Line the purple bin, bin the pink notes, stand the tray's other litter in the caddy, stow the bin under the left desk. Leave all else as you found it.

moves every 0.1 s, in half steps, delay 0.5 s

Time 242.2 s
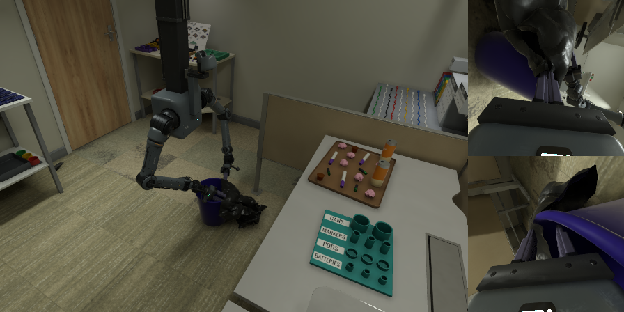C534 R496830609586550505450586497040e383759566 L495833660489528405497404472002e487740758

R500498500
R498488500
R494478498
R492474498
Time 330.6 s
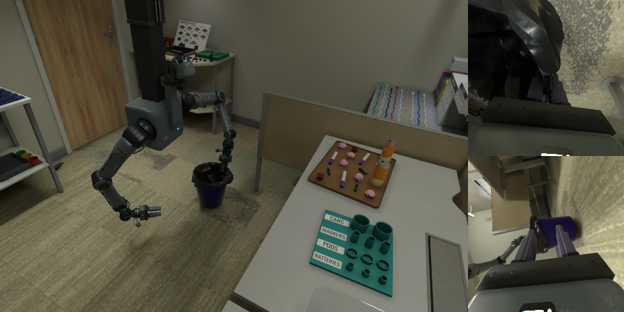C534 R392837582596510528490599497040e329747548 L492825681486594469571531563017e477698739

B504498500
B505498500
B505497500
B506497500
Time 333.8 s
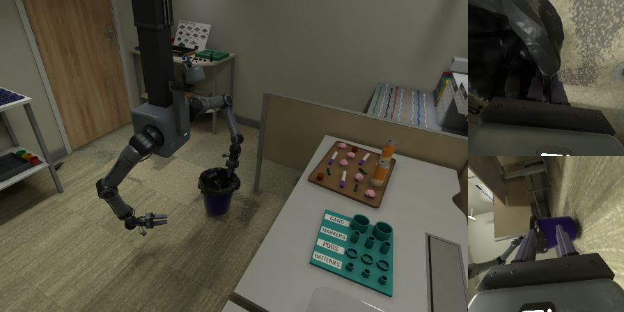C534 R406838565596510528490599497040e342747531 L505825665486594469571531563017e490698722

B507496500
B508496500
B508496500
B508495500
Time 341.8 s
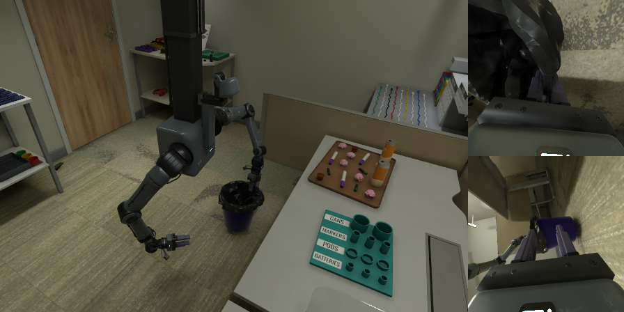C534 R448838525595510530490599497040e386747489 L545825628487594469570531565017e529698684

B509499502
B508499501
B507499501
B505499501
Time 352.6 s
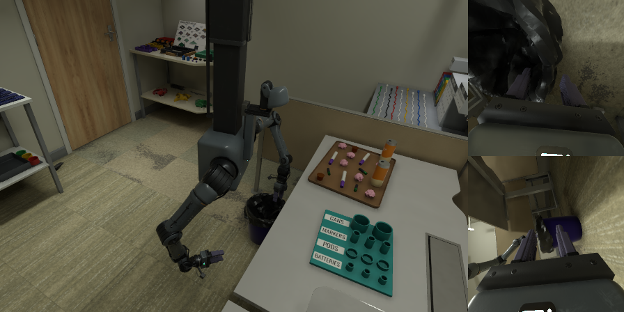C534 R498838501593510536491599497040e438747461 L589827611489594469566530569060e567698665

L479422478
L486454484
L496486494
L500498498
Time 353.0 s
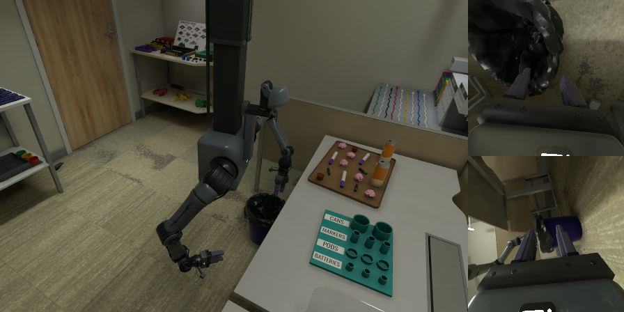C534 R498838501593510536491599497040e438747461 L589810611489594469566530569060e559689671

hold
hold
R500496500 L500498500
R498488500e500488500 L500490500e498490500
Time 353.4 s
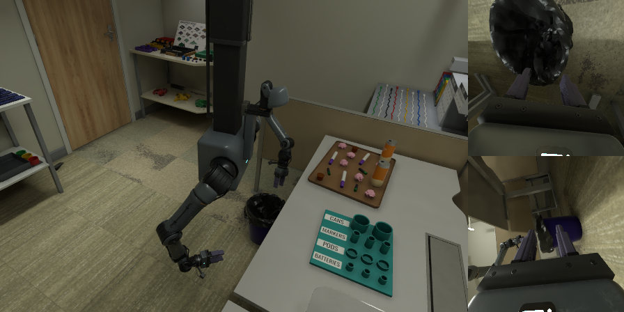C534 R498838501593510536490599497040e438747461 L585797608489594469565531569060e554684673

R498480500e502478502 L500480500e498480500
R500474500e502472504 L500472500e500470500
R502466500e502466502 L500466502e502464500
R502458500e500458498 L500458500e500458500
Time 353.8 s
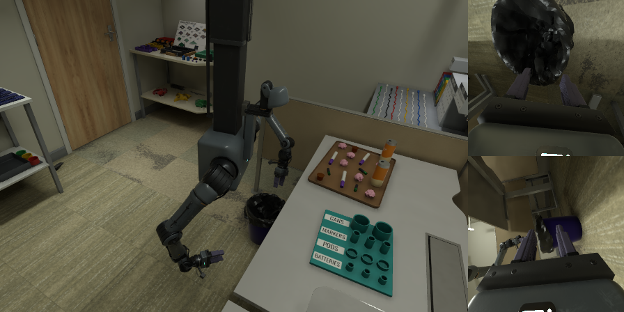C534 R498837501593510536491599497040e437747461 L585797608489594469565531569060e554684673

R500452500e496454494 L500452500e496454502
R498448500e494452490 L500450500e494456502
R498454500e496456494 L498454500e496458502
R500460500e498460500 L500460498e500460500
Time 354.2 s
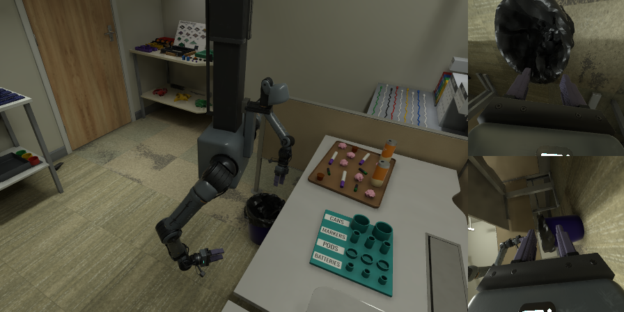C534 R498833501593510536490599497040e437743461 L585792608489594468565531569060e554680673

R502460500e500460502 L500462500e500460500
R500458502e500460502 L502460500e500458500
R500462500e502462502 L500462500e500460500
R500462500e500460500 L498460500e500460500
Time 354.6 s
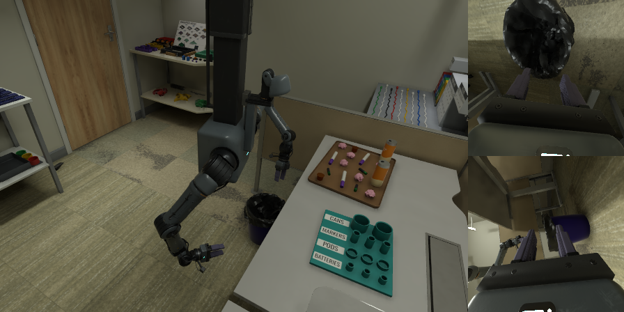C534 R498821501593510536490599497040e437731459 L585781608489594469565531569060e553668673

R500460500e500460500 L500460498e500460500
R498462500e502462502 L500462500e500460500
R500460500e500460500 L502460500e500460500
R502458500e500458500 L500460500e500460500
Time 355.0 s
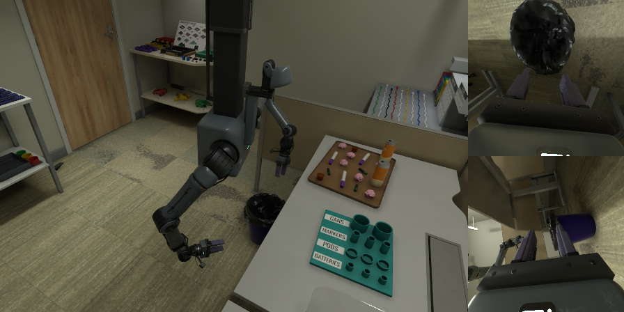C534 R498813501593510536490599497040e437722459 L585772608489594468565531569060e553660673

R500458500e500458500 L500458500e500458500
R500460500e500460502 L500458500e500458500
R500462500e500462502 L498462500e500460500
R498458500e500460500 L500460500e500460500
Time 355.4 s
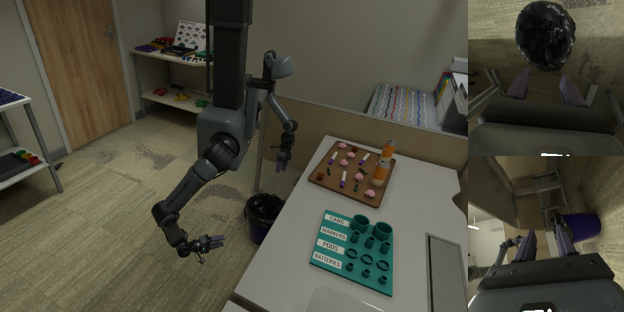C534 R498804501593510536490599497040e436713459 L585763608489594468565531569060e553651673

R500460500e500460500 L500460500e500460500
R500460500e500460500 L500458500e500458500
R500462500e500462502 L500462500e500460500
R500460500e500460500 L500462500e500462500
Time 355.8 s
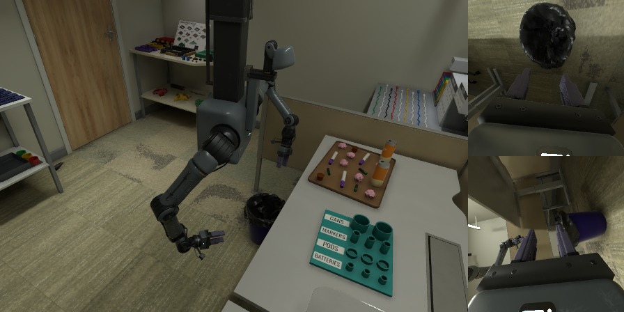C534 R498795501593510536491599497040e437704460 L585754608489594469565531569060e553642673

R500460500e500460500 L502460500e500460500
R500462500e502460502 L500462500e500460500
R500458500e500458500 L500458500e500458500
R500458500e500458500 L502456500e500456500
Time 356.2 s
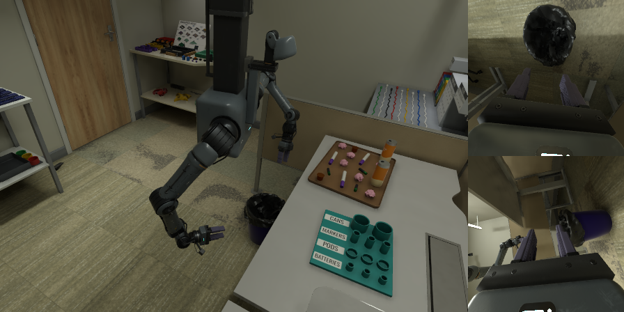C534 R498786501593510536490599497040e437695459 L585745608489594469565531569060e553633673

R500458500e500460500 L498460500e500458500
R500458500e500460500 L500460500e500460500
R500460500e500460500 L500460500e500460500
R500464500e502462504 L500464500e502460500
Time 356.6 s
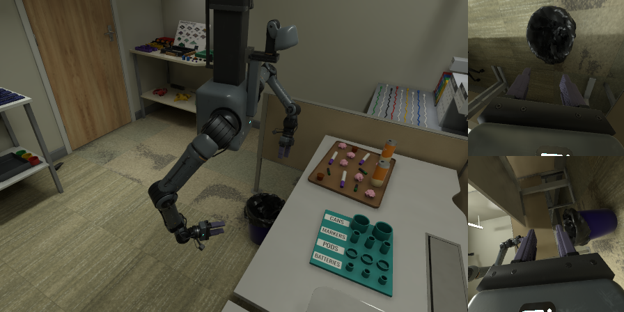C534 R498777501593510536490599497040e437686460 L585737608489594468565531569060e553624673

R500472500e508468512 L500472500e506464498
R500480500e506476510 L500480500e504474498
R502488500e502486502 L500488500e500484500
hold
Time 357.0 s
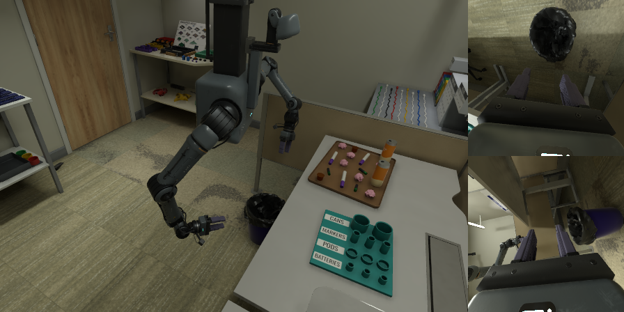C534 R498768501593510536490599497040e437677459 L585727608489594469565531569060e553615673

hold
L502498500
hold
hold
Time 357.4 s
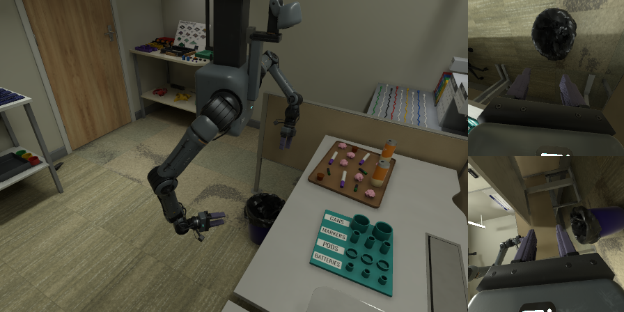C534 R498763501593510536490599497040e438672461 L585722608489594468566531569060e554609673

L512456494502498496510
L524416485504498492500
L532404479504500492500
L539408475504500492500
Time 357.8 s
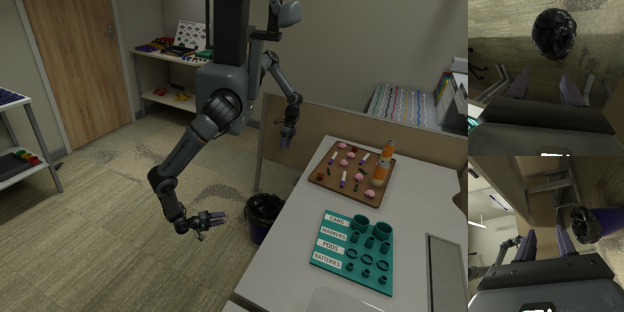C534 R498762501593510536490599497040e438672461 L585722608489594469565531569060e554609673

L553422465504500492500
L567438456506500490500
L579456448506500490500
L585470444504500492500
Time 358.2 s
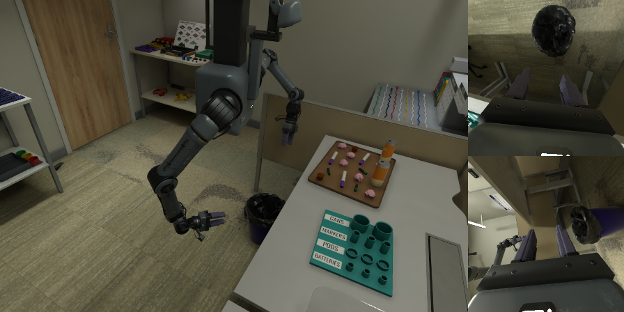C534 R498762501593510536490599497040e438672461 L589710606493595470566527570061e550606674

R500500500 L589482442504500492500
L589490442504500490500
L587494442504500490500e579512446
L587496442504498492500e577508440
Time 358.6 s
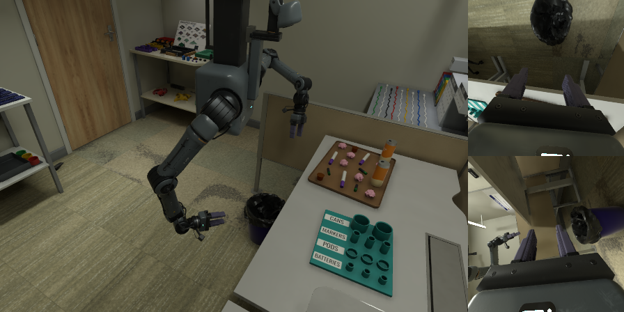C534 R498762501593510536490599497040e438672461 L601694598500596473568520571070e560608670

L589498442504498492500e572508436
L587502442504500490500
L587502442504500490500
L587502442504500492500
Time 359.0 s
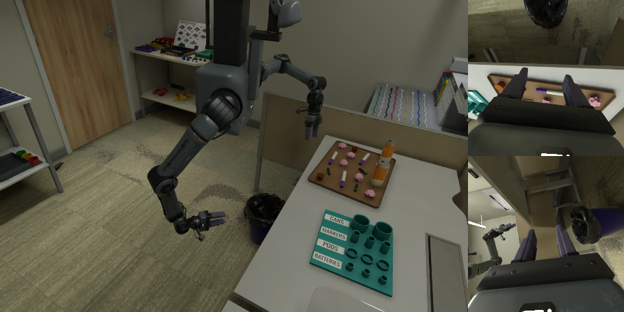C534 R498762501593510536490599497040e438672461 L620691585506597476569514571070e578612660

L587506444504500492500
L583512446504500490500
L559520461504500492500
L534526479
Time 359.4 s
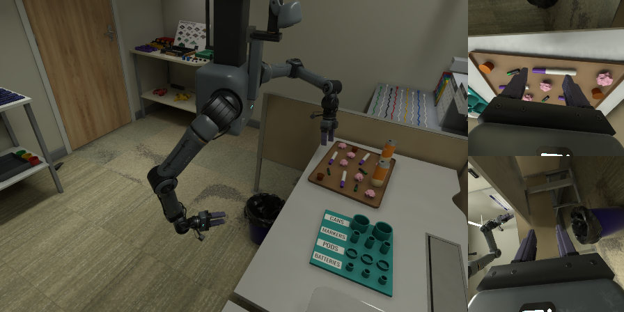C534 R498762501593510536491599497040e437672461 L640691572512597479569507572070e593614645

L514522494
L502514500
hold
hold
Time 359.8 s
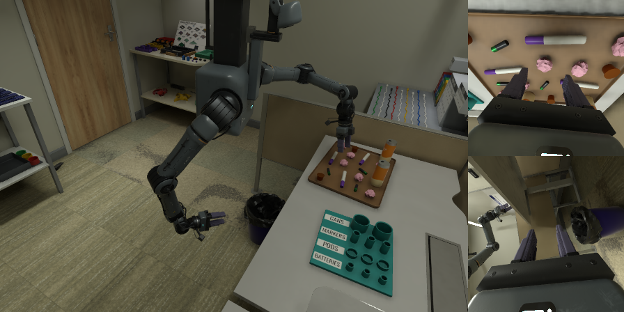C534 R498762501593510536491599497040e437672461 L658693560518597482569501572070e602616629

hold
hold
L492532498
L484564494e494522502
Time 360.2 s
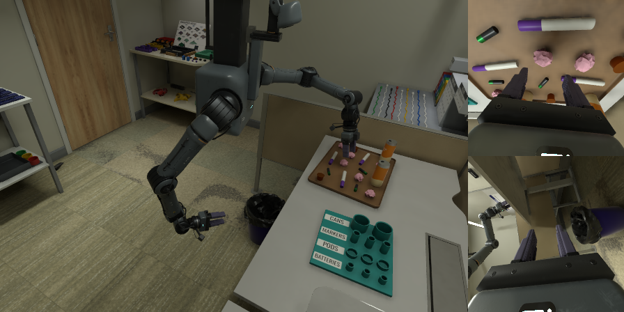C534 R498762501593510536490599497040e437672461 L660697558518597482569500572070e603618627

L486566494
L496546496
L500532500
L502520502500500498497
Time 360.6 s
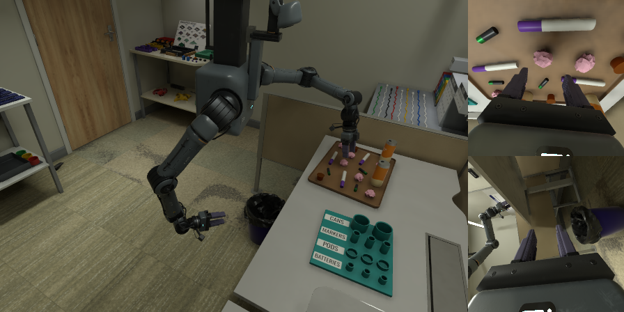C534 R498762501593510536491599497040e437672461 L660699558519597482569500572070e603619627

L500512502
hold
hold
L502500500498500500497
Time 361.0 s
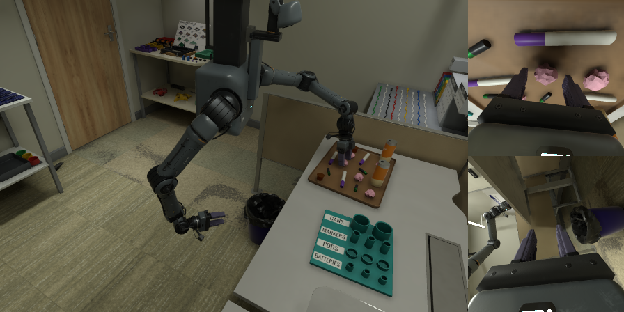C534 R498762501593510536490599497040e438672461 L658711557518597482569500572070e603623626

hold
L500500500500500500497
hold
L500498500500500500497
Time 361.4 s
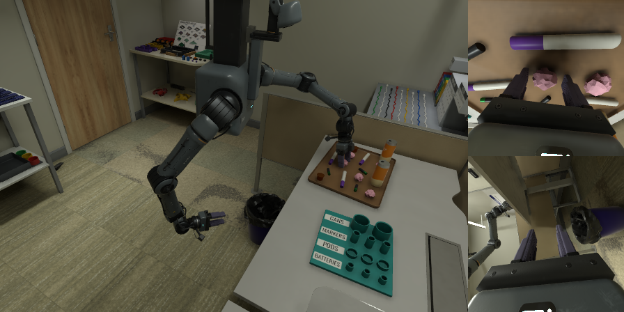C534 R498762501593510536490599497040e438672461 L658712558519597482569500572067e602624626

L500500500
L500500500500500500497
hold
L500500500500500500497
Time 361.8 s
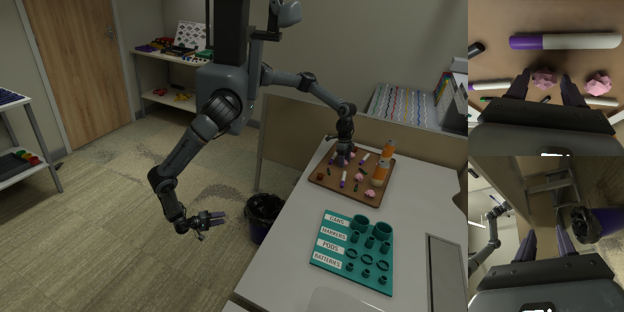C534 R498762501593510536490599497040e438672461 L658712558519596482569500572061e602624626

hold
L500500500500500500497
hold
L500500500500500500497
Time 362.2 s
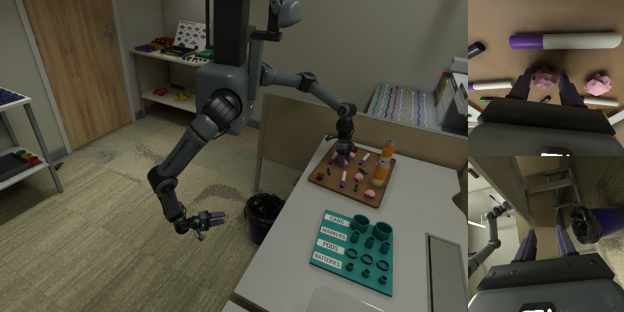C534 R498762501593510536490599497040e438672461 L658712558519596482569500572055e602624626

hold
L500500500500500500497
hold
L494488502
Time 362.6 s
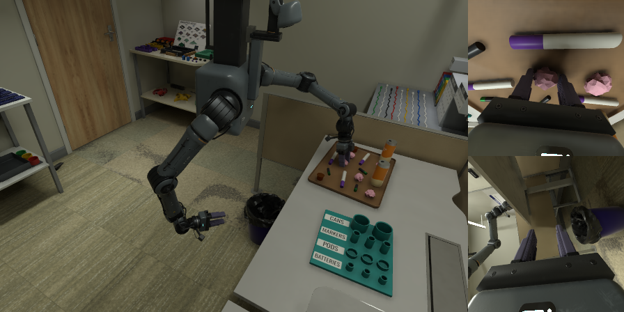C534 R498762501593510536490599497040e438672461 L658712558519596482569500572049e602624626

L478454507500500500497
L458428513
L432436520500500500497
L411458526e469478557
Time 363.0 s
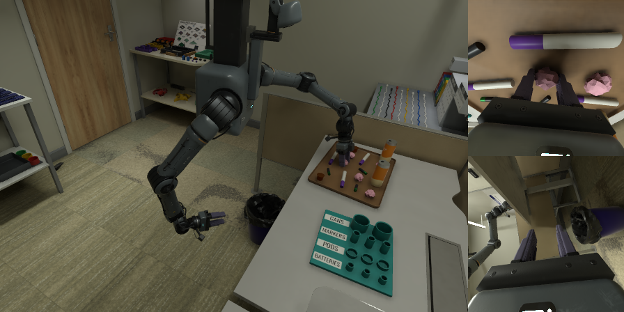C534 R498762501593510536490599497040e438672461 L658712558519596482569500572044e602624626

L399482528500500502497e465486555
L397498528e461492555
L397508528
L397512530500500500497
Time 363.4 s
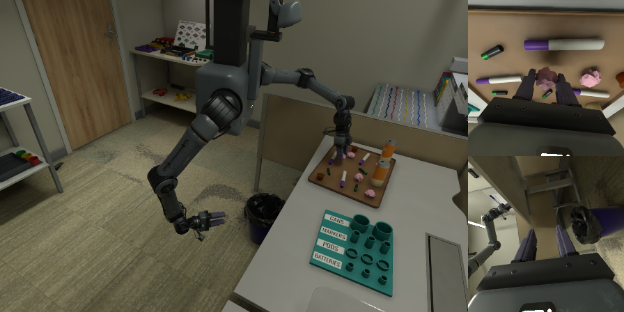C534 R498762501593510536491599497040e438672461 L649700560520596481569500572041e599620635

L397518530
L399524528
L403532526500500502500
L407544526500500502497
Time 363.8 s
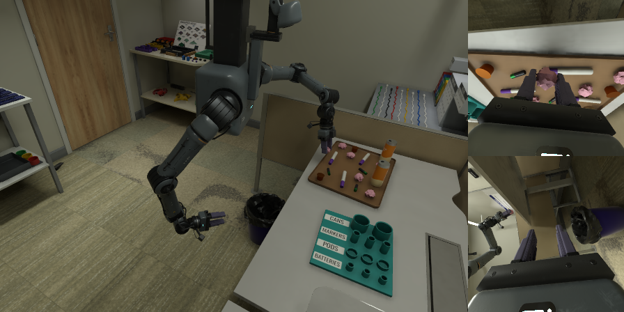C534 R498762501593510536491599497040e438672461 L627698567519596482569500572039e590618647

L415558524
L423568522
L432578520
L440586517e478520507
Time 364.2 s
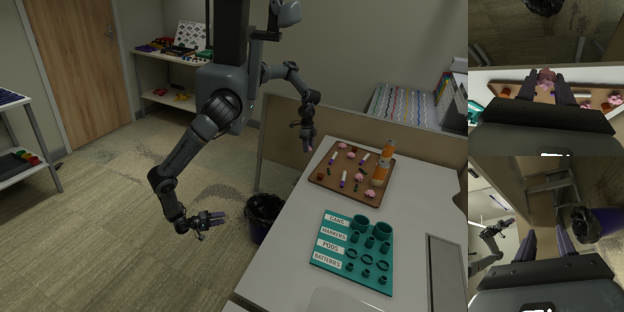C534 R498762501593510536490599497040e438672461 L605703573520596482569500572037e581619656

L452594515
L462598513500500500500
L468602511
L472602507
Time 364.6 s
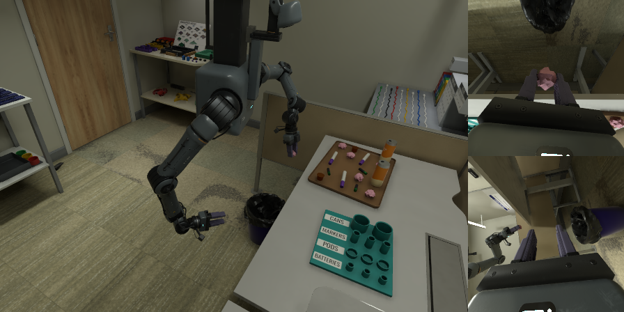C534 R498762501593510536490599497040e438672461 L588718578519596482569500572036e573623661

L474602507
L474602507
L474604507e505558464
L474602507
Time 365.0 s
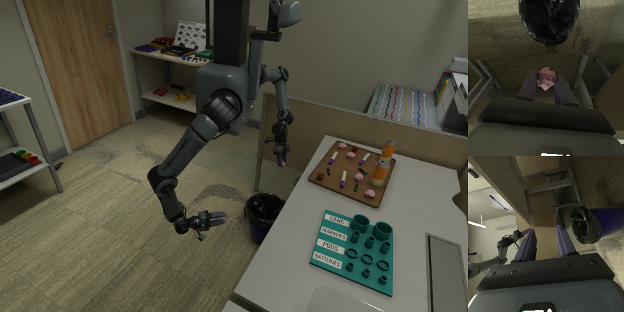C534 R498762501593510536490599497040e438672461 L579740581519597483569500572036e571631660

L476602507
L474602507
L474602507e491564452
L474602509e487566446
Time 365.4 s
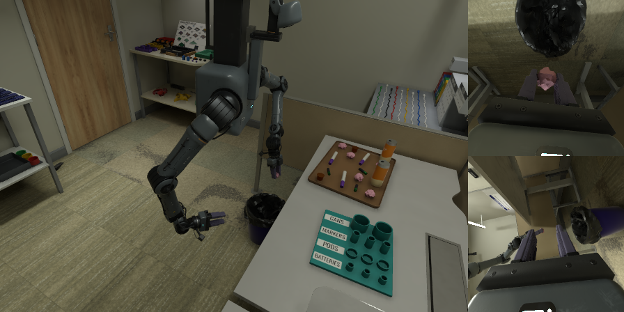C534 R498762501593510536490599497040e438672461 L573763583519597482569500572036e571644654

L480604506
L484604504
L488604502
L492602504e460564423
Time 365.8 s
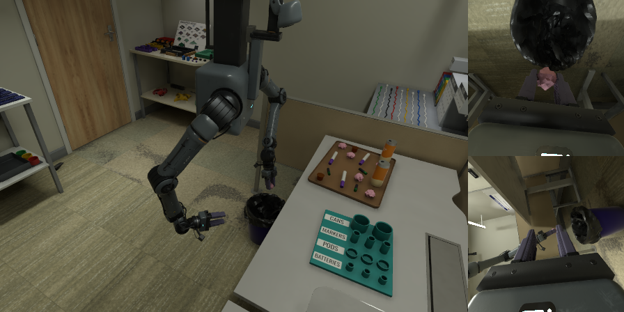C534 R498762501593510536490599497040e438672461 L567785584519597482569500572036e570658644

L498592504
L502582502502500500500
L502560504
L502526504
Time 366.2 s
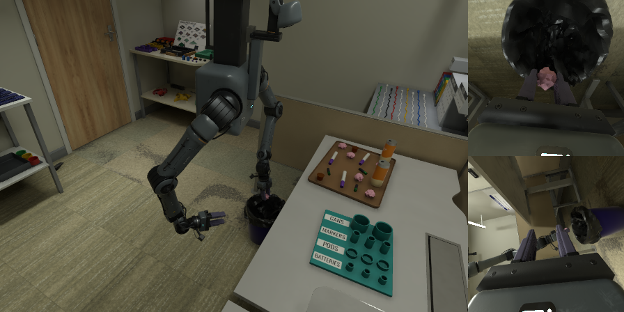C534 R498762501593510536490599497040e438672461 L564806585519597482569500572036e565669634

L504504506
hold
hold
hold
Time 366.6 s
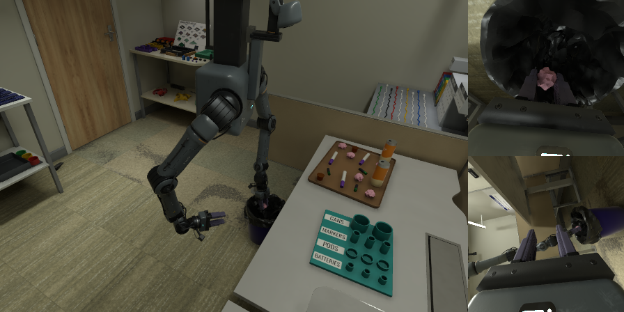C534 R498762501593510536490599497040e437672461 L563825585518597482569500572036e554683617

L498500498
L498500498
hold
hold
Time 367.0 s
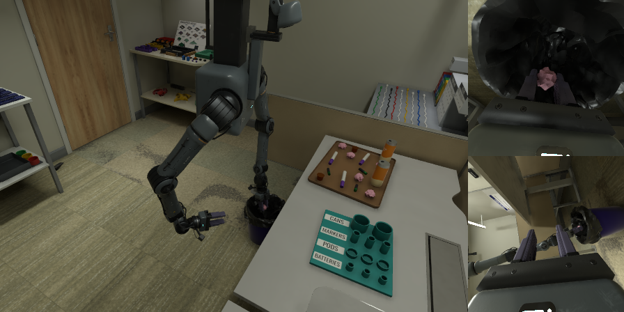C534 R498762501593510536491599497040e437672461 L563827586519597482569500572036e551685612

hold
L498500500500500500524
hold
hold
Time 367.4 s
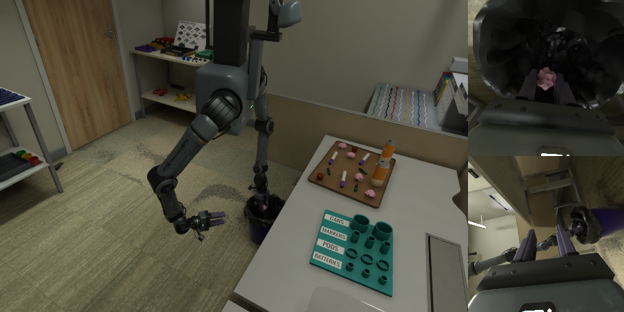C534 R498762501593510536490599497040e437672461 L563827585519597483569500572036e551685612

hold
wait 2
L500496500
L502468500
L502436500
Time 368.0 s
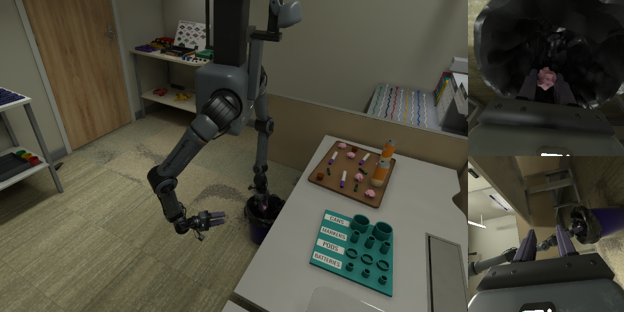C534 R498762501593510536490599497040e437672461 L563827585519597483569500572042e551685612

L506416504500500500510e558444579
L510404502e556436575
L516396498e548432575
L522396495e540430569
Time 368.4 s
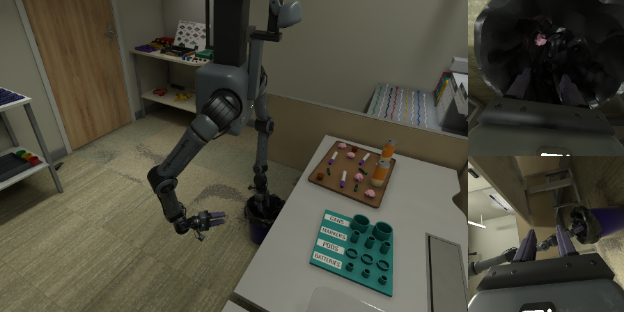C534 R498762501593510536490599497040e437672461 L563826585519597483569500572060e554683616

L526396497e532430563
L528396497e525430557
L528396497e519430554
L528398497e513430550
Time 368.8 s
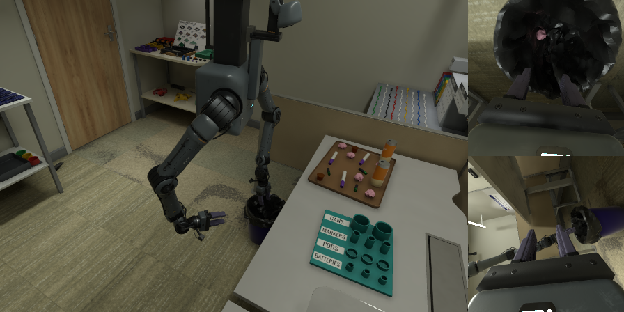C534 R498762501593510536490599497040e438672461 L564806585519597483569500572063e565669633

L530396497e507432548
L530396497e503432544
L528396497
L530398497
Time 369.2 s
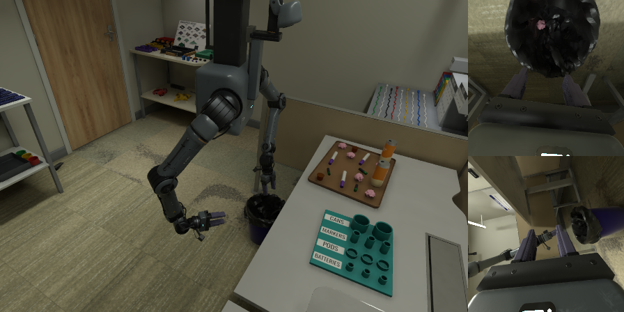C534 R498762501593510536491599497040e438672461 L570784585519597483569500572070e571654646

L530398499
L530396499
L532398497
L536400497
